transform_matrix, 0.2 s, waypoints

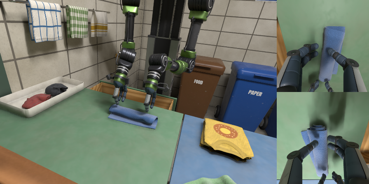R 519 -64 871, 4 0 -100, -100 0 -4, 24, tips 0 -21 146, 12 20 147, -12 20 147. L 509 97 870, 4 0 -100, 100 0 4, 23, tips 0 21 146, 12 -20 146, -12 -20 146. Base. Camera 1179 264 1273, -86 -29 -43, -36 93 8
right matrix: -0.002 -0.999 0.037 0.519 -1.000 0.002 -0.002 -0.064 0.002 -0.037 -0.999 0.871; gripper: 0.024; thumb: 0.000 -0.021 0.146; index: 0.012 0.020 0.147; middle: -0.012 0.020 0.147
left matrix: 0.004 0.999 0.040 0.509 1.000 -0.004 -0.001 0.097 -0.001 0.040 -0.999 0.870; gripper: 0.023; thumb: 0.000 0.021 0.146; index: 0.012 -0.020 0.146; middle: -0.012 -0.020 0.146
base: 0.000 0.000 0.000

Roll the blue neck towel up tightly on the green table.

right matrix: -0.002 -0.993 0.121 0.516 -1.000 0.002 -0.002 -0.056 0.001 -0.121 -0.993 0.862; gripper: 0.038; thumb: 0.000 -0.028 0.146; index: 0.012 0.027 0.147; middle: -0.012 0.027 0.147
left matrix: 0.004 0.992 0.123 0.517 1.000 -0.004 0.000 0.104 0.000 0.123 -0.992 0.863; gripper: 0.037; thumb: 0.000 0.028 0.146; index: 0.012 -0.027 0.146; middle: -0.012 -0.027 0.146
